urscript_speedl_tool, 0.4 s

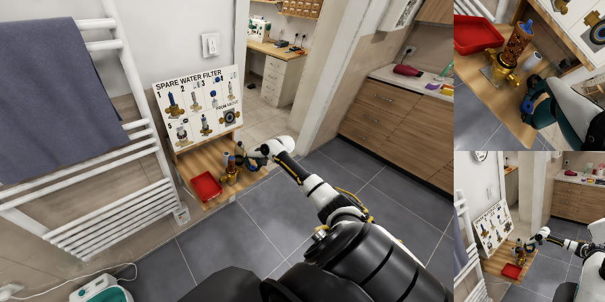R 130 656 571, 0 100 0, -76 0 64, 24, tips 14 26 124, 24 64 125, 6 65 126, -10 43 55, -22 42 51. Base. Head -35 43. Camera 684, 1 69 72, 100 -1 0

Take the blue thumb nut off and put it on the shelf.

speedl(in_tool([0.000, 0.001, 0.025, 0.00, 0.00, 0.00]), a=5)
rq_move(194)
set_thumb([-0.004, -0.030, 0.006])
set_index([0.003, 0.017, 0.004])
set_middle([0.000, 0.014, 0.004])
set_ring([0.000, 0.000, 0.000])
set_little([0.000, 0.000, 0.000])
set_base([0.000, 0.000, 0.000])
set_head([0.00, 0.00])
